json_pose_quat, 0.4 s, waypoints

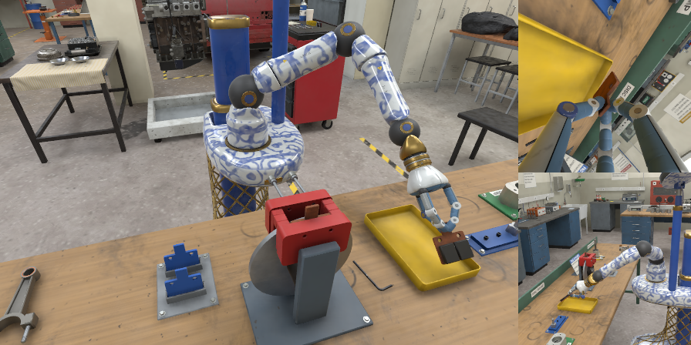R 586 341 98, 80 1 -60, 60 -3 80, 0, tips 0 -8 146, 2 7 145, -7 6 143. Base. Camera 956 -216 608, -79 23 -56, 28 96 -1
{"arm": {"position": [0.586, 0.341, 0.098], "rotation": [0.308, 0.640, 0.626, 0.322], "gripper": 0.000, "thumb": [0.000, -0.008, 0.146], "index": [0.002, 0.007, 0.145], "middle": [-0.007, 0.006, 0.143]}, "base": [0.000, 0.000, 0.000]}

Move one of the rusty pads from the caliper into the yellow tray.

{"arm": {"position": [0.586, 0.350, 0.089], "rotation": [0.326, 0.632, 0.623, 0.326], "gripper": 0.043, "thumb": [0.000, 0.026, 0.120], "index": [-0.031, -0.018, 0.106], "middle": [0.024, -0.015, 0.111]}}
